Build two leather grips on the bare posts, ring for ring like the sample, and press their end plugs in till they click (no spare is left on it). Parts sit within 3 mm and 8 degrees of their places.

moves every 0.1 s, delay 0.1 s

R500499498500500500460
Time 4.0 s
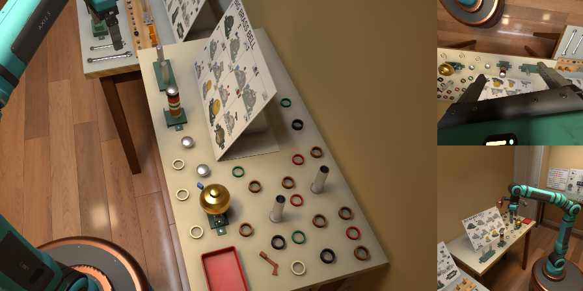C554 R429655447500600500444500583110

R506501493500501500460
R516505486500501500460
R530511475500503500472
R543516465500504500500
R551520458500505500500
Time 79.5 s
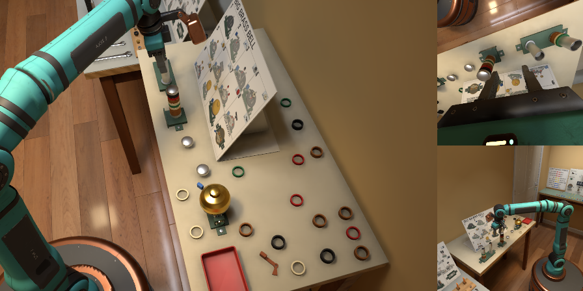C554 R457698464513599503482499598050

R515502423501500492500
R515506423501500492500
R516511424501500492500
R515516426501500492500
R515521427501500492500
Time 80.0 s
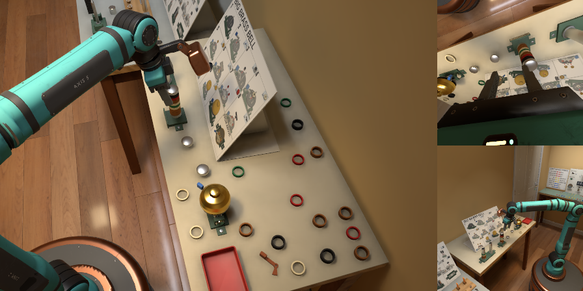C554 R463700433522597505482499598050

R514525428501500493500
R514527429501500493500
R514528430501500493500
R514529430501500493500
R513532432501500493500
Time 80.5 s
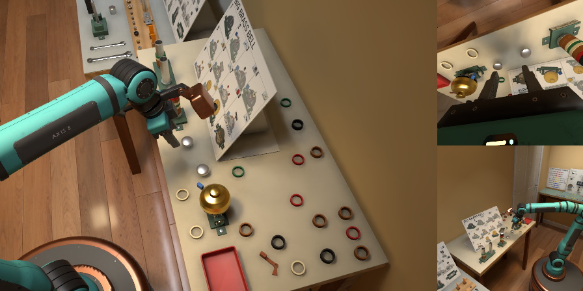C554 R469710405531595507482499598050

R513536435500501494500
R510537446500501494500
R508536462
R504528477500500497500
hold
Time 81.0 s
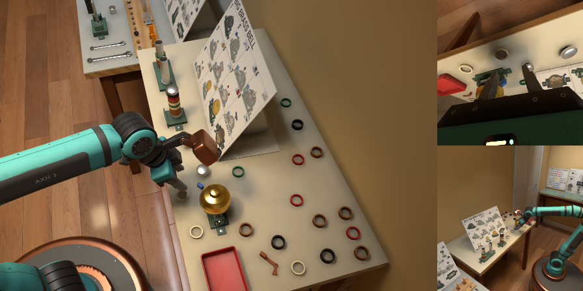C554 R473724382539592508482499598050

hold
hold
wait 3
R499500500
R499500501
hold
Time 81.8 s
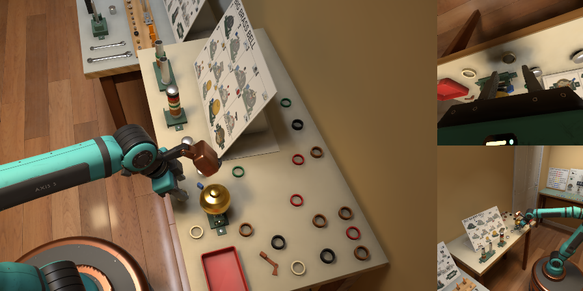C554 R474728379540591508482500598050

hold
hold
R499508500
R499517500
R500524499
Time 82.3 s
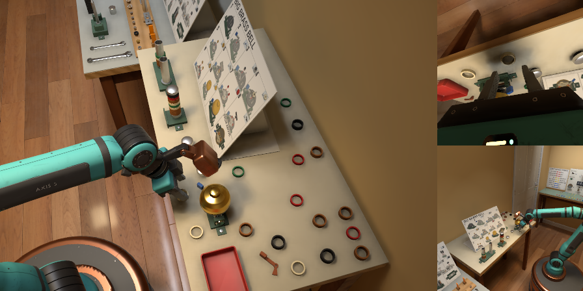C554 R474729380540591508482500598050

R500523499
R500517499
hold
hold
R499500500500500499460
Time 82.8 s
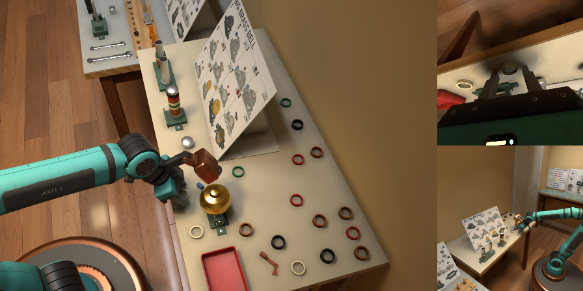C554 R474737379540592508482500598050

R499499500500500499460
R499499500500500500460
R499499499500500500490
R499497500500500500490
R498488504500500500490
R497476511
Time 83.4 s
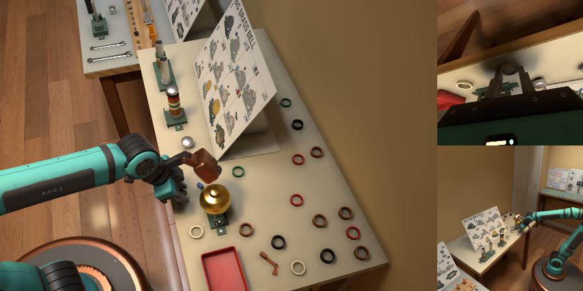C554 R474737380540591507482500598034

R494465524
R492458538
R490456549
R488457556
R487458558
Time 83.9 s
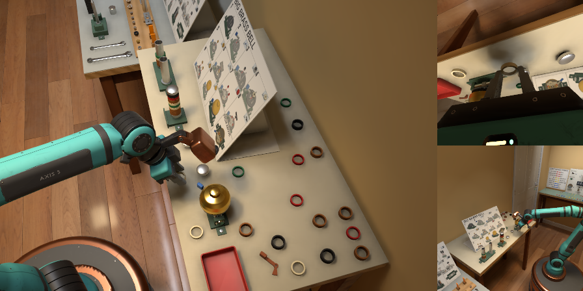C554 R472725390540591507482500598034

R487460560
R487460560
R487460561
R487461561
R487464562
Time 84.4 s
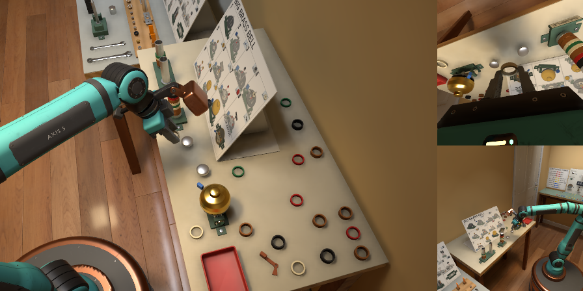C554 R468709413540591507482500598034

R486469564
R485475567
R485482569
R485488570
R485493570
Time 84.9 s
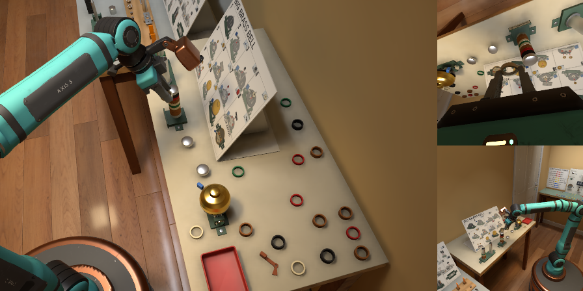C554 R463697439540591507482500598034

R485496570
R485498571
R485498571
R485499571
R485500570
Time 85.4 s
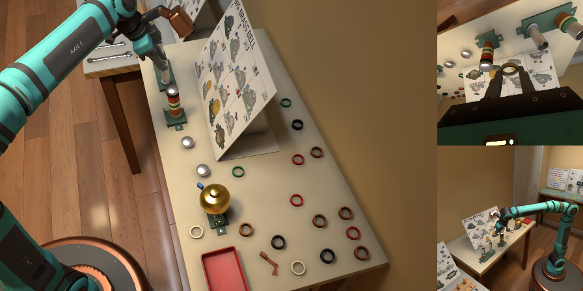C554 R457695467540591507482500598034

R485502570
R486505568
R487511564
R488518556
R491522540
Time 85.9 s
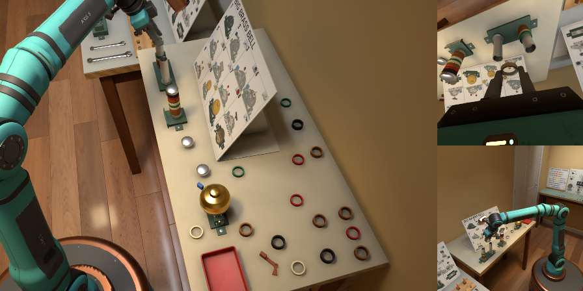C554 R452697495540591507482500598034

R494522524
R497515511
hold
R500502500
hold
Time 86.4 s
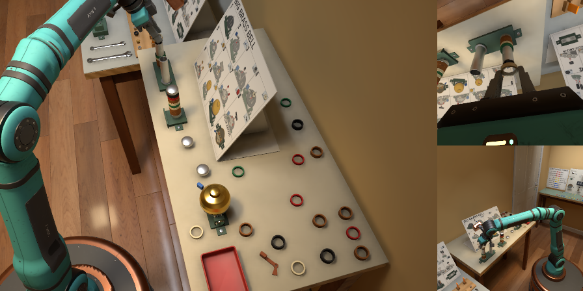C554 R450705506540591507482500598034

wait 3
R500498498
hold
hold
R501503498
R501509498
R501513498
R500516498
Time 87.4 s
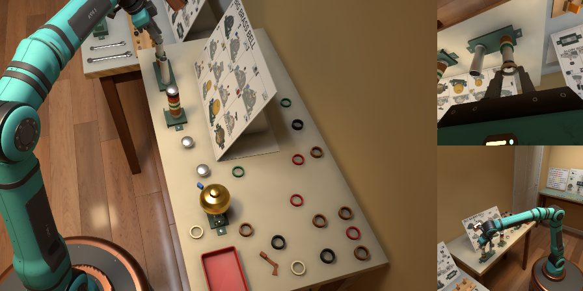C554 R450706506540591507482500598034

R500521498
R499528499
R500530499
R499526499
R500516498
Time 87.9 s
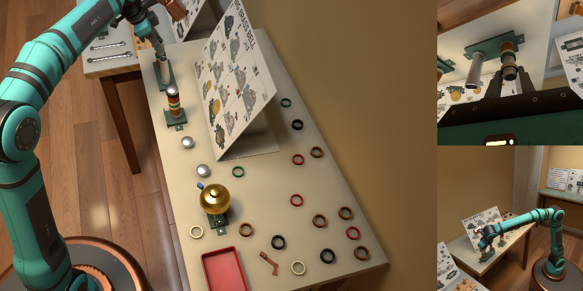C554 R450716506540591507482500598034

hold
R500502498
hold
hold
hold
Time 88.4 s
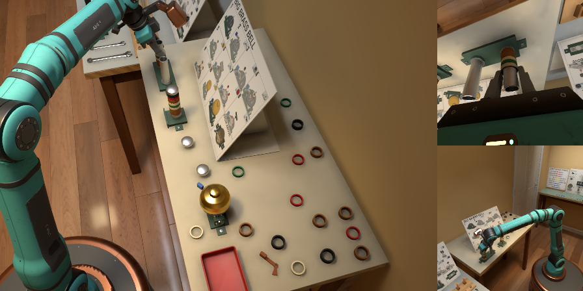C554 R450720506540591508482500598034

R499499499500500500516
hold
hold
hold
R500491499
R500479499
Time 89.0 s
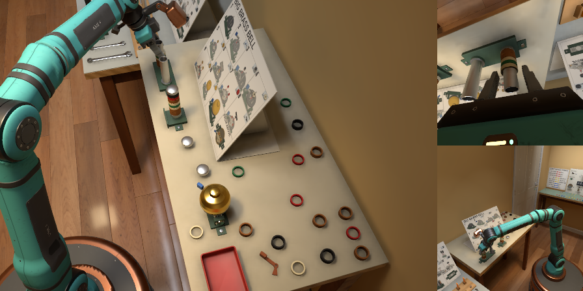C554 R450720506540591507482500598050

R501463497
R501449495
R506446484500501501500
R513451469500501502500
R520464452499501503500
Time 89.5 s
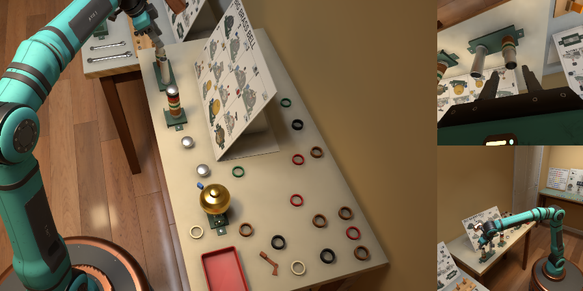C554 R451705504540592507482500598050

R525476441499501504500
R528486434499501504500
R529493433499501504500
R529497432499501504500
R528498431499501505500
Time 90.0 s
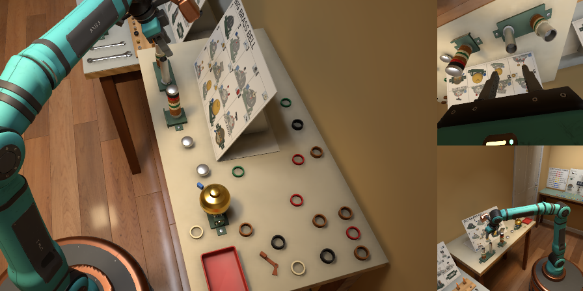C554 R461697481535594506483500599050

R528498431499501505500
R528499431499502505500
R529499431499502505500
R529499431499502505500
R529499431499501505500
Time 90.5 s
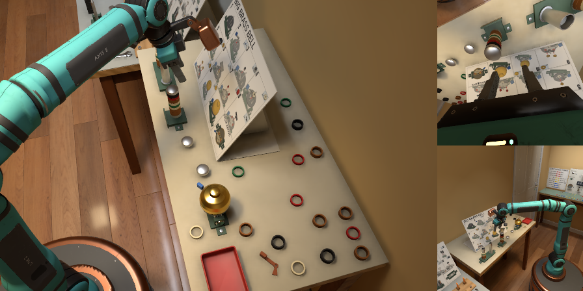C554 R472698454528596505485499599050

R529499431499501505500
R529499431499501505500
R529499432498502505500
R528499432498502505500
R528499432498502505500
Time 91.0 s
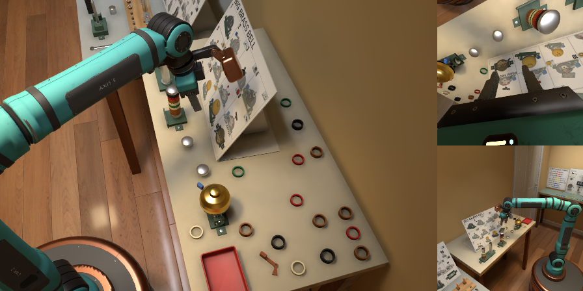C554 R484698427521598504487499599050

R528500432499501505500
R529499431499501505500
R529500431499501505500
R529501432499502505500
R529505433499502504500
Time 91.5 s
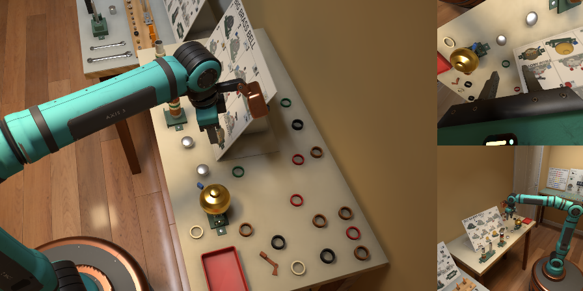C554 R495698400513599503489499599050

R528510433498502504500
R527518435498501504500
R527525437498501505500
R526532440499501504500
R525538443499501504500
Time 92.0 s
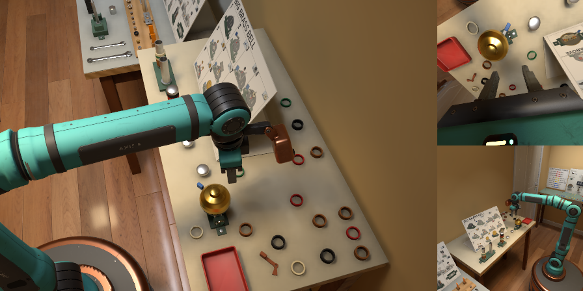C554 R506704374506600502491499600050

R522543447499501504500
R520548452499501504500
R516548461499501503500
R510542473
R505531485499500501500
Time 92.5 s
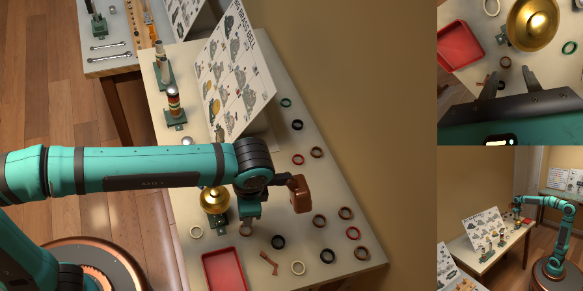C554 R514722355501600501492499600050

hold
R500507498
R499501499499500500500
hold
R499499500
R499501501
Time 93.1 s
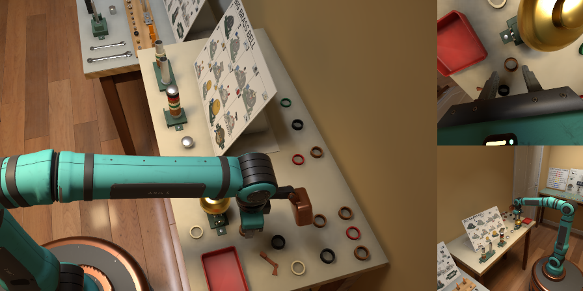C554 R515728352500600500492500600050

R499509501
R499519501
R499525501
R499526501
R498518500
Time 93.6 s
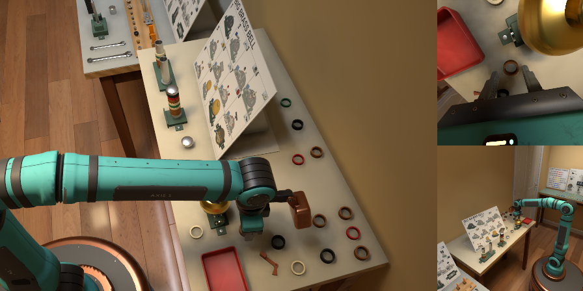C554 R515734353500600500492500600050

R499510500
hold
R499500500500500500460
R499499500500500500460
R499499500500500500463
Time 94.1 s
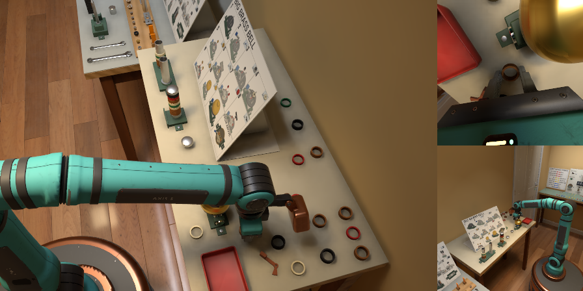C554 R515738353500600500492500600034

hold
R499497500
R498486502
R497472504
R495454509
R493441513500499500500
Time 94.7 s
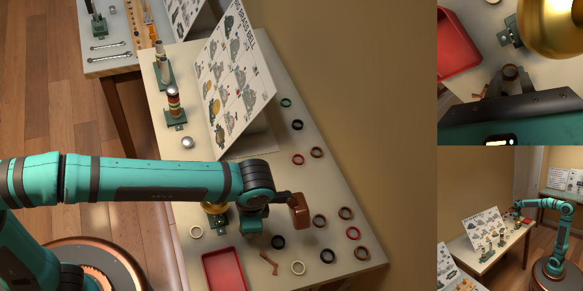C554 R515733353500600500492500600034

R490433518
R488431522
R485434529500499500500
R481440537
R475451546500499500500
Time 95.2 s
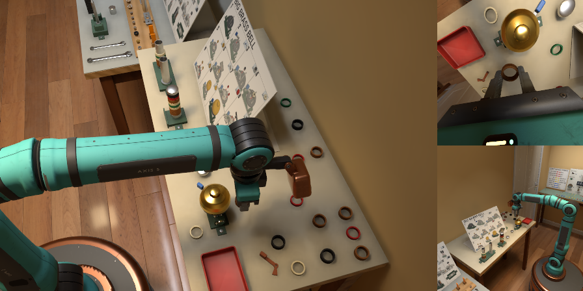C554 R511708362500600500491500600034

R470463554501499500500
R467477560
R465489563501498500500
R464496565
R463499566
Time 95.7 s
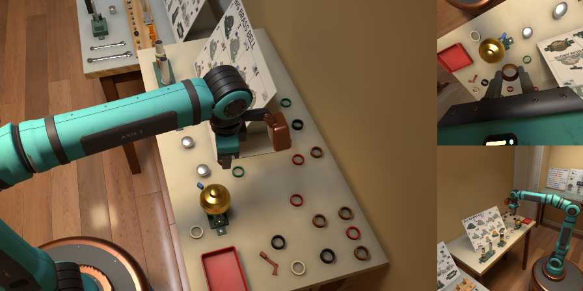C554 R500696384501600500490500599034

R463499566501499501500
R463499566501499501500
R463499566
R463500566501498500500
R463500566
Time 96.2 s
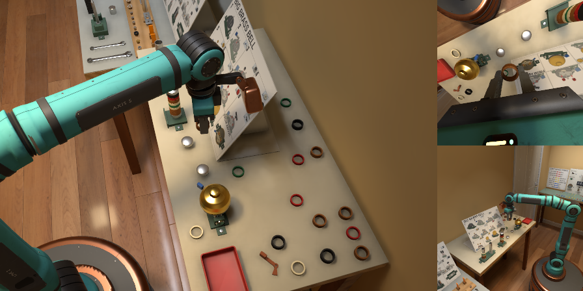C554 R486696410500600500488500599034

R463500565
R463500565501499501500
R464500565
R465501566500499501500
R466502567500499501500
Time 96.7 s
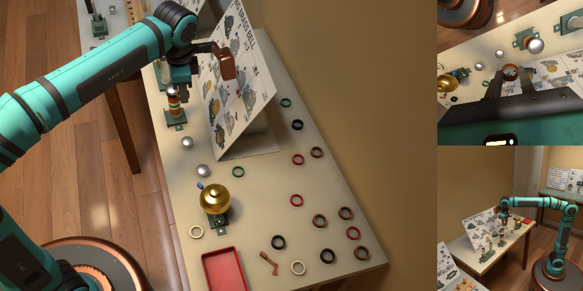C554 R472696436501600500486500599034

R468502568
R471503569501498501500
R473504570
R476505571
R477507571501499500500
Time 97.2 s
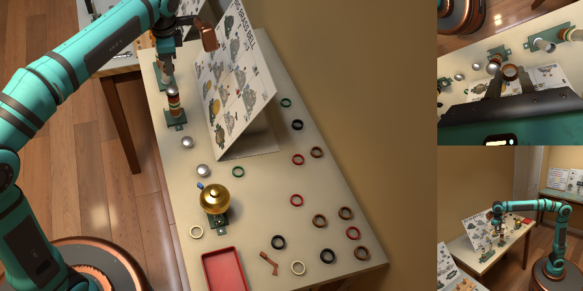C554 R461697463500600500484500599034

R478507571
R478507571501499500500
R479507569
R481509563
R484511553501499500500
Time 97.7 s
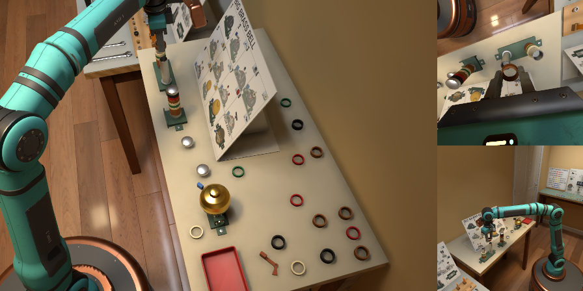C554 R453700491500600500483500599034

R488513540
R491514527
R495511515
hold
hold
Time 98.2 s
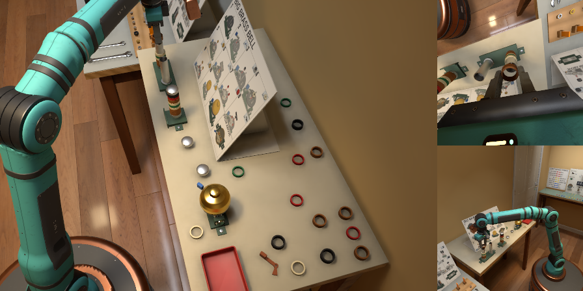C554 R449705505500600500482500598034

hold
hold
R500504499
R501509499
R501512499
R500514499
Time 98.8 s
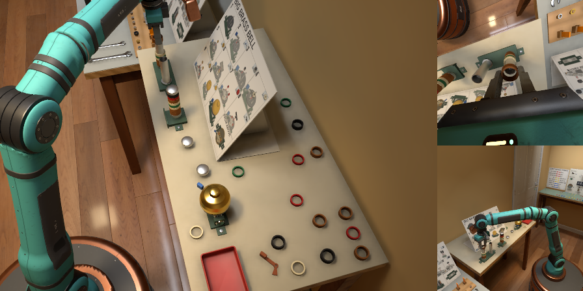C554 R449707506500600501482500598034

R500518498
R499522498
R500523499
R500521499
R500514499
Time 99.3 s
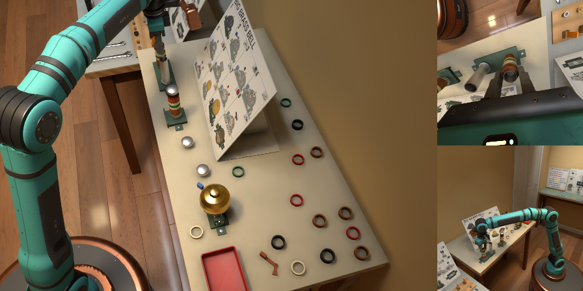C554 R449716506500600500482500598034

hold
hold
hold
R500499499500500500516
hold
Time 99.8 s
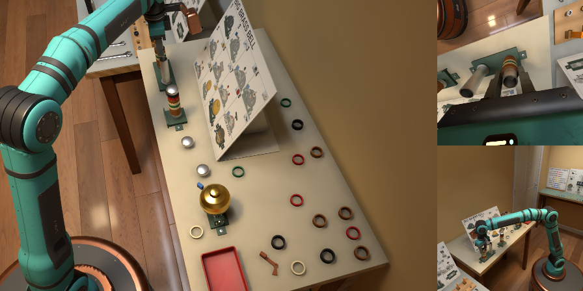C554 R449718506500600501482500598034

hold
hold
R499496498
R499485498
R500471497
R506456491
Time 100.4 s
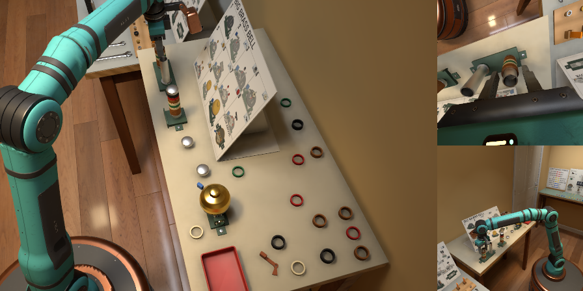C554 R449717506500600500482500598050

R513449482
R524450468500499500500
R533457456
R540464447
R543469444500499500500
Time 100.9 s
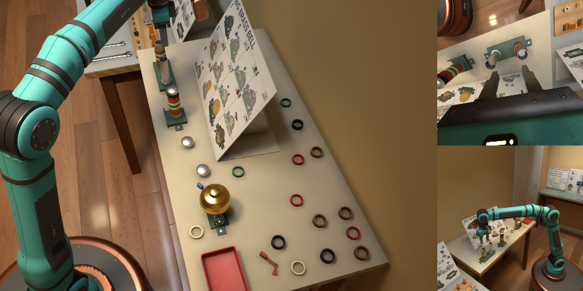C554 R456699496500600501482499598050

R544471442
R545473442
R545474441499499500500
R545476440
R544480439499498500500
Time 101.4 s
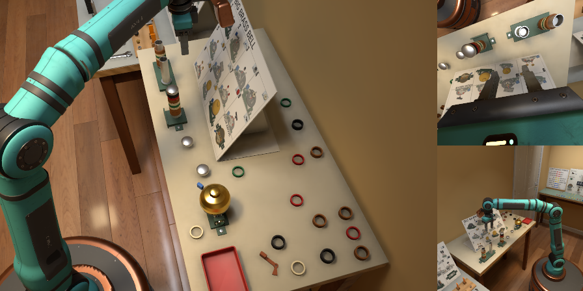C554 R474689474500600501480499598050

R544483437
R543488436500498499500
R543492435
R542495435500499499500
R542498435
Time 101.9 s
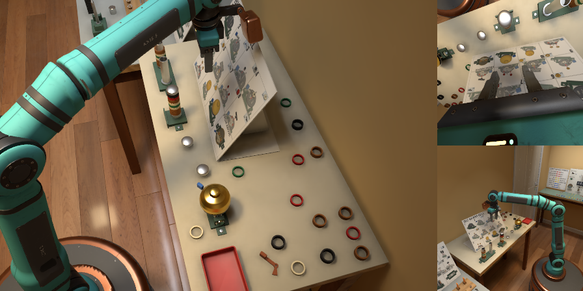C554 R491683449500600501478499598050

R542499435499499500500
R542499434499498499500
R542499434
R542499434500498499500
R542500434
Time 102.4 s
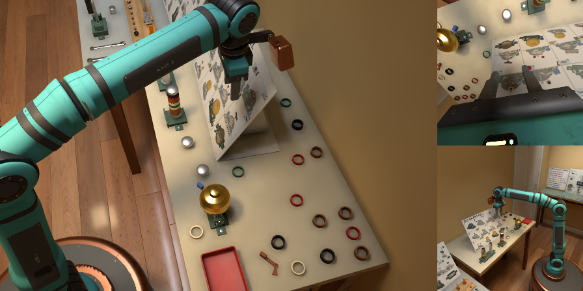C554 R507683423500600500477500597050

R543502435
R543507437499499500500
R544515440
R544526445499498499500
R543537451
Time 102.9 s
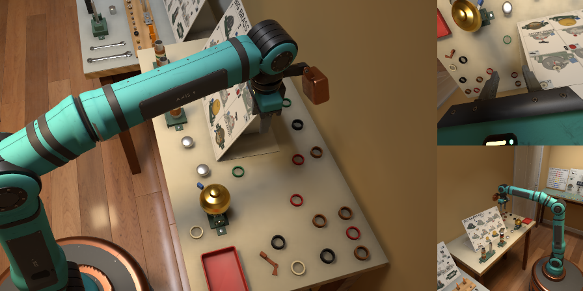C554 R524686398499600501475499597050

R541547458
R540553464
R539558468499499500500
R537560471
R534561473500499500500
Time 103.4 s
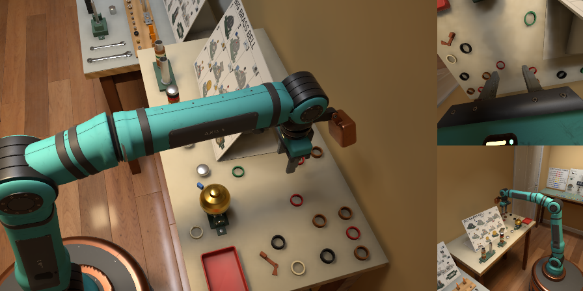C554 R540705382499600500474499596050

R529561476500499499500
R521553482
R513543489
R506526495
hold
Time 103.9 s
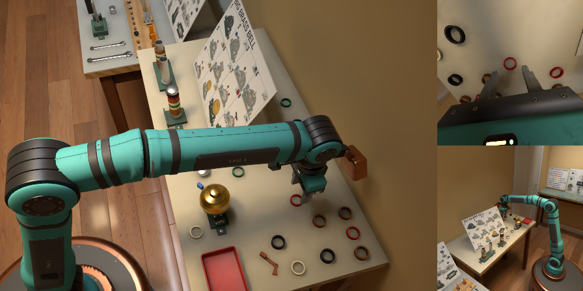C554 R550727374500600500472499596050

hold
hold
R499499500
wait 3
R498499502
hold
hold
